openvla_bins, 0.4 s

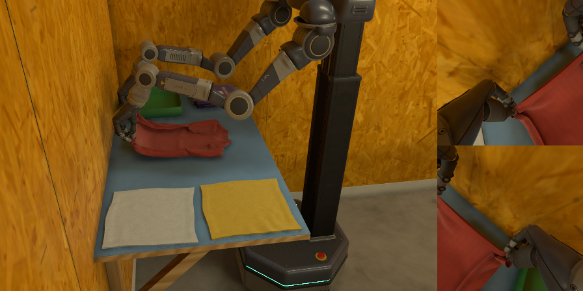R -336 -141 1580, 15 84 53, -96 26 -14, 0, tips 11 46 123, 20 54 126, 4 56 126, -12 48 122, -28 50 109. L -305 -34 1394, 15 85 50, 99 -15 -4, 0, tips 14 -40 126, 21 -53 126, 5 -53 125, -13 -47 122, -27 -49 109. Base. Camera 1564, -1 -87 -50

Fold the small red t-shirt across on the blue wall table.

127 161 146 128 128 128 0 128 128 128 128 128 128 128 128 128 128 128 128 128 128 128 127 161 147 128 128 128 0 128 128 128 128 128 128 128 128 128 128 128 128 128 128 128 128 128 128
